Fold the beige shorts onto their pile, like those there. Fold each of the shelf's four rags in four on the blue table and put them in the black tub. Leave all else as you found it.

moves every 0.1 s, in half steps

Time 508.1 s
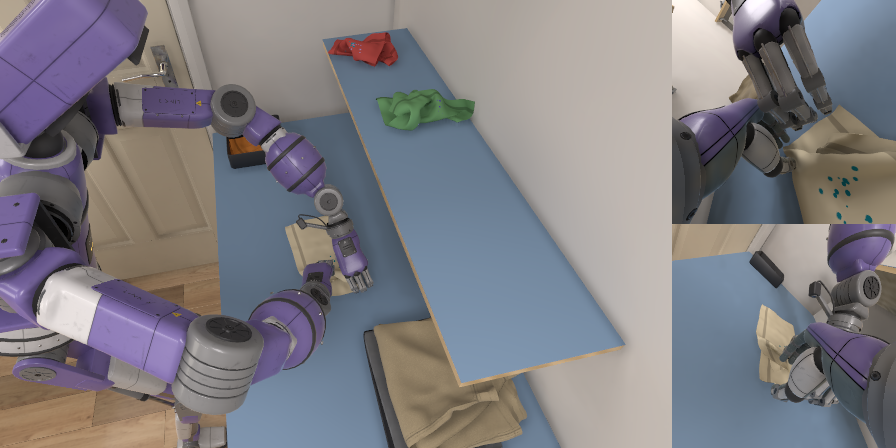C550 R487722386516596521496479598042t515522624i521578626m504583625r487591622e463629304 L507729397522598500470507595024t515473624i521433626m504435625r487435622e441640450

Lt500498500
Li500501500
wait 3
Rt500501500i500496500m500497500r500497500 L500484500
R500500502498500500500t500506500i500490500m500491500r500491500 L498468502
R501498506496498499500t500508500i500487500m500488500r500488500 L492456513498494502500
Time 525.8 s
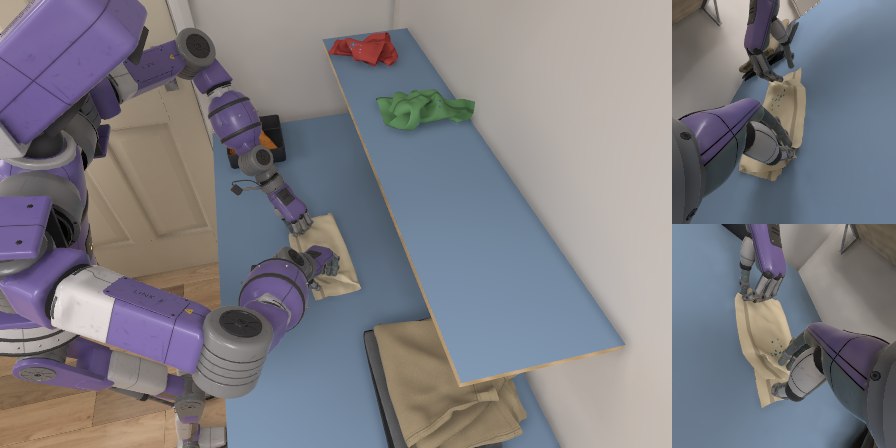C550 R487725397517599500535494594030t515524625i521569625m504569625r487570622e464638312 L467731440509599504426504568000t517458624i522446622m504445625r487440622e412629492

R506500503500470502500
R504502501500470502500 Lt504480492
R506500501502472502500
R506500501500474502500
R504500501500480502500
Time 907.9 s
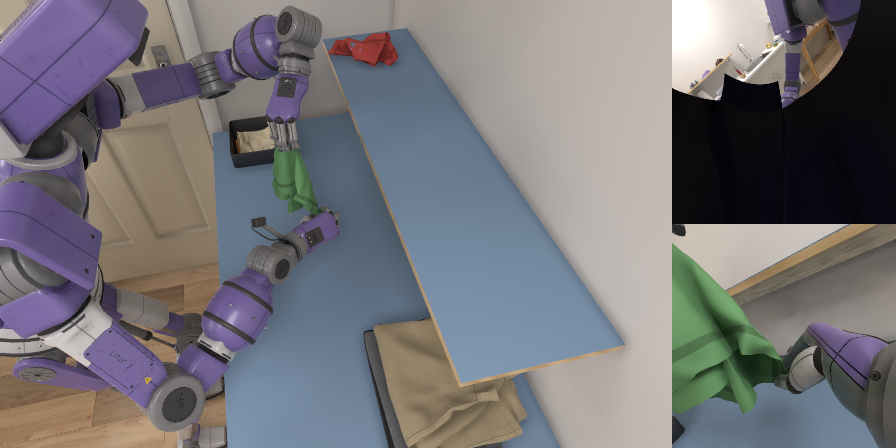C550 R488692422500551586595474516000t515537625i521550625m504551625r487548621e426688314 L471644427498600491522509597000t514460624i521448626m504450625r487453622e425636480

Rt500506500m500495500
Rt500507500
Rt501506499i500497499m500499499
Rt501511497i500493498m500497498
Rt502516494i499490496m500495497
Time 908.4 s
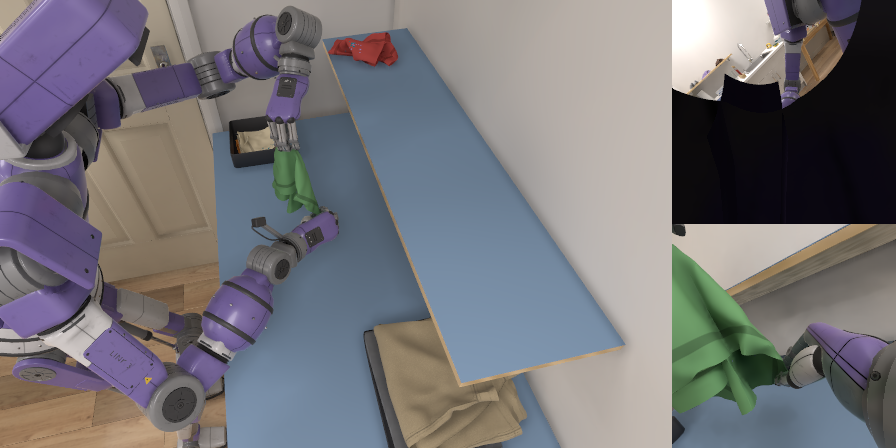C550 R488692422500551586595474516000t515538626i522551626m504549626r487547621e426688314 L471644427498600491522509597000t514460624i521448626m504450625r487453622e425636480

Rt502519493i498488495m500494497
hold
Rm501495498
hold
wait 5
R501492494496500497500 L499502504500498500500
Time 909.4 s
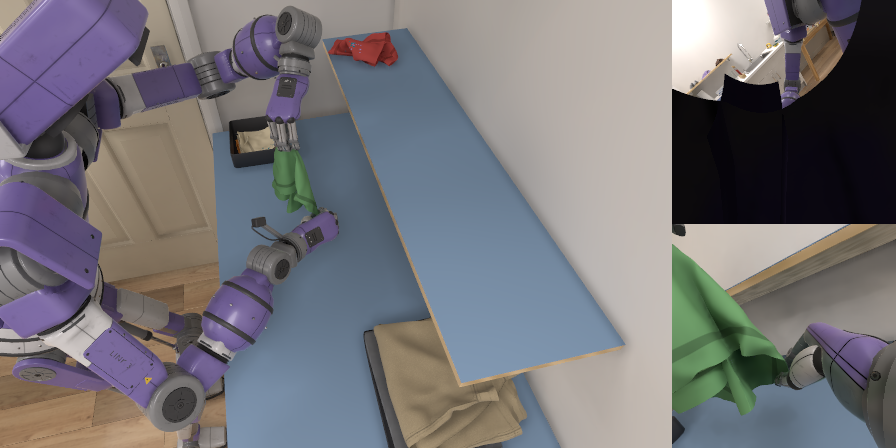C550 R488692422500552586595474516000t514538626i520549625m504547626r487547621e426688314 L471644427498600491522509597000t514460624i521448626m504450625r487453622e425636480

R503482486493502493500 L497506506500496500500e489494514
R506470481488504490500e511488486 L496510509500494500500e482492519
R504462478486504487500e517484483 L495510513500492500500e480496519
R506454477483504485500e519482483 L495512515500490500500e478502518
R504454476480504486500 L495516515500490500500
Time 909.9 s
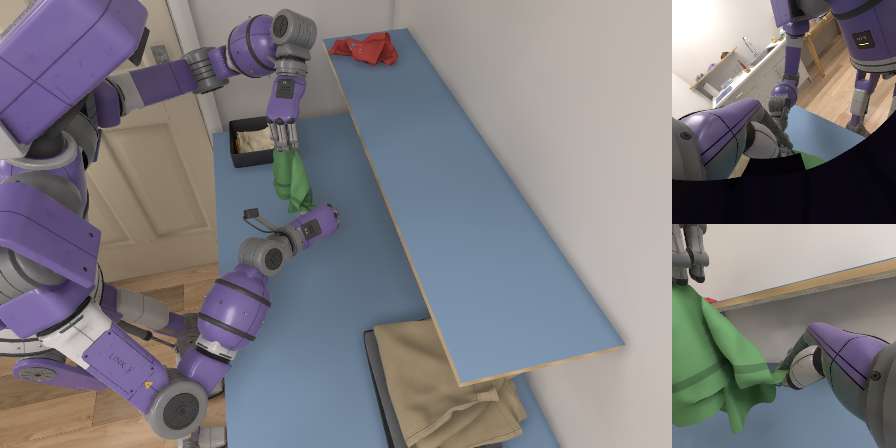C550 R489683416509562578592465516000t514538626i520549625m504547626r487547621e429685310 L470647430499600492515509599000t514460624i521448626m504450625r487453622e420635485

R504450478481504484500 L495514515500490500500
R504450480481504484500 L495516517500490500500
R501450484481504484500 L494516519500490500500
R500450488479504484500 L494516519500488500500
R499450494481504484500 L495516517500488500500
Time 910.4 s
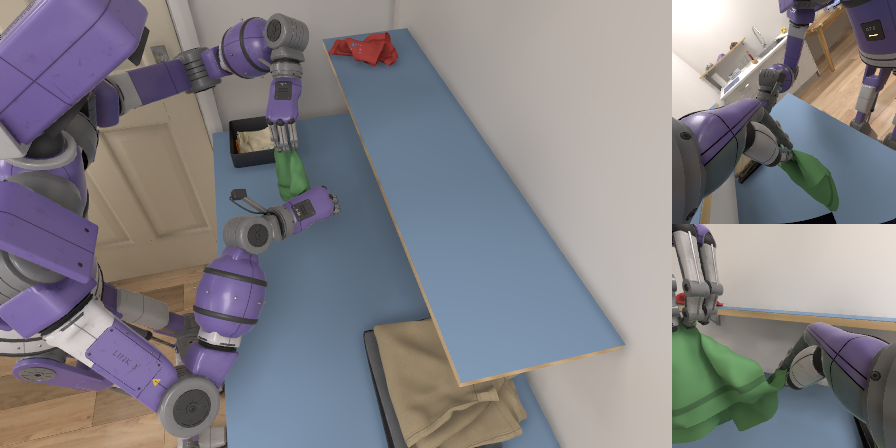C550 R490670411523573564587455520000t514538626i520549625m504547626r487547621e436680309 L468651435500600491504509600000t514460624i521448626m504450625r487453622e414637489

R496448499481506482500 L495516517500490500500
R494448501481508482500 L494518519500490500500
R493450503483508483500e535478529 L494516519500490500500
R493448503483508483500 L494518519500490500500
R491450502483508483500 L496518520500490500500
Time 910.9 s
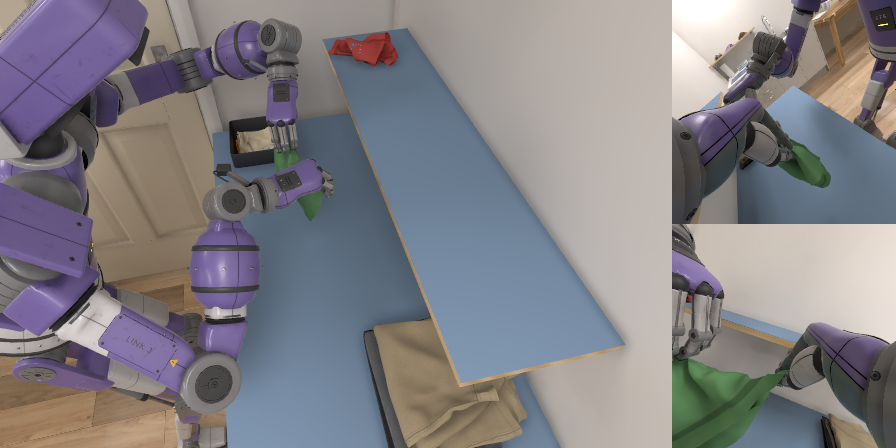C550 R489656410539577549580445522000t514538625i520549625m504547626r487547621e445674317 L467656440501600491495509599000t514460624i521448626m504450625r487453622e408639493

R491450504481508482500 L496518520500490500500
R489448504481510482500 L496516520500490500500
R489450504483510485500 L496516520500490500500
R491458504486508487500e530468534 L497516518500492500500
R493466505488506488500 L499512516500494500500
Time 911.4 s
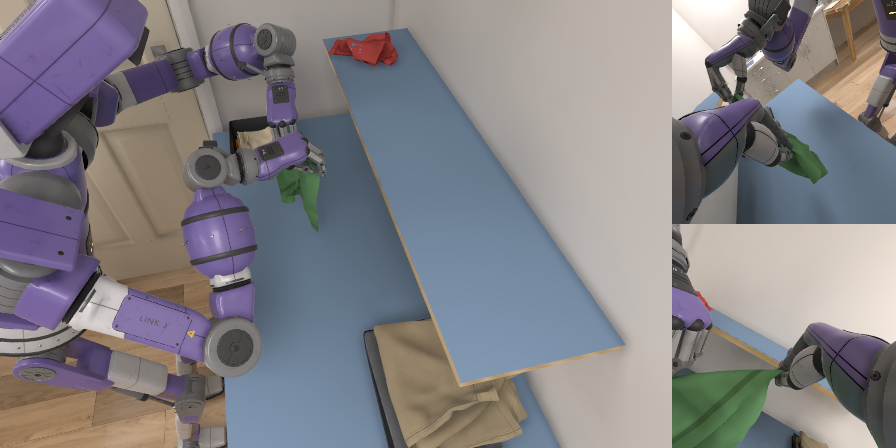C550 R487643411555577534573437525000t514538625i520549625m504547625r487547621e453667327 L466660446501600491486509599000t514460624i521448626m504450625r487453622e402641496

R495474503491504492500 L500510510500494500500
R498486502494502497500 L499506506
hold
hold
R500500500
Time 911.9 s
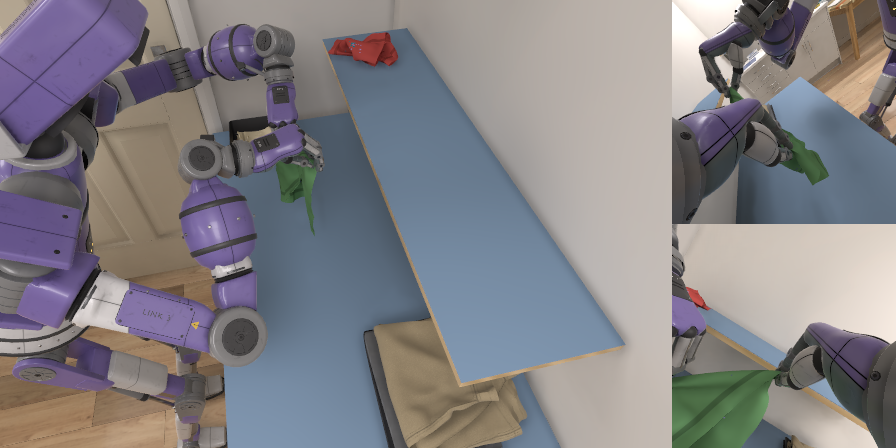C550 R487641411557577530572436526000t514538625i520549625m504547625r487547621e456664330 L466661447501600491484509598000t514460624i521448626m504450625r487453622e400641496

hold
hold
hold
hold
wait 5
L503506496498500500500
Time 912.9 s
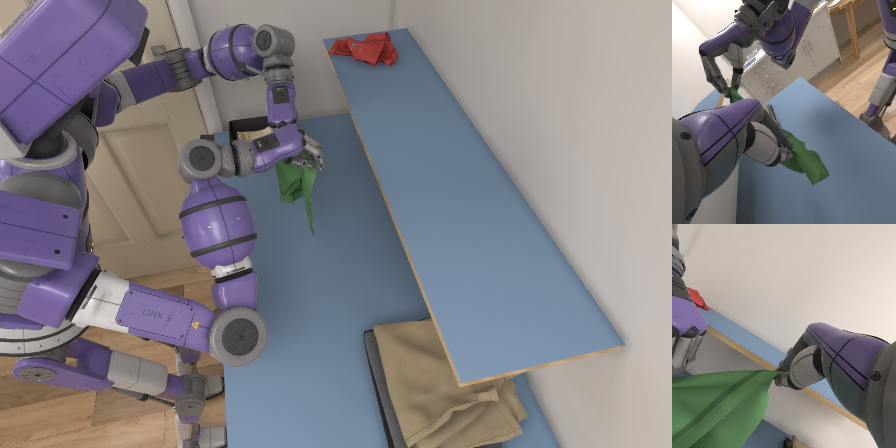C550 R487641411557577530572436526000t514538625i520549625m504547625r487547621e456664330 L466661447501600491484509598000t514460624i521448626m504450625r487453622e400641496

L506514491
L508520487496500499500
L511526484494500499500
L513530482494500499500
L514532480494500499500
